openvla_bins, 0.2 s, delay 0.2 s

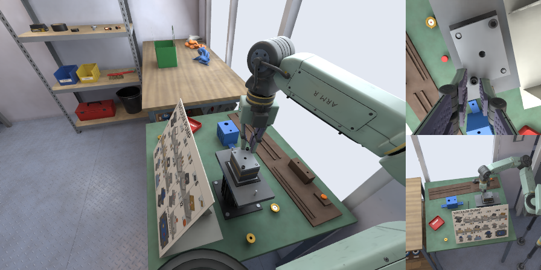R 135 27 499, 0 74 67, -100 -3 4, 15. Base. Head 0 42. Camera 585, 0 -74 -67

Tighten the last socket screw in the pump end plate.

127 129 127 128 62 68 33 128 128 128 128 128
